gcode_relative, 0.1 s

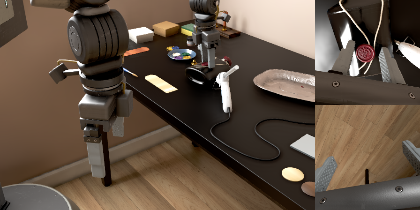R 565 -386 202, 0 0 -100, 0 100 0, 110. L 690 330 69, 10 5 -99, 50 -87 0, 42. Camera 762 -927 614, -17 85 -50, 98 19 -2

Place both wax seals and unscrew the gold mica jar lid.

T2 G91 G1 X-4.3 Y7.9 Z6.9 A-0.4 B0.3 C-1.0 S41.6
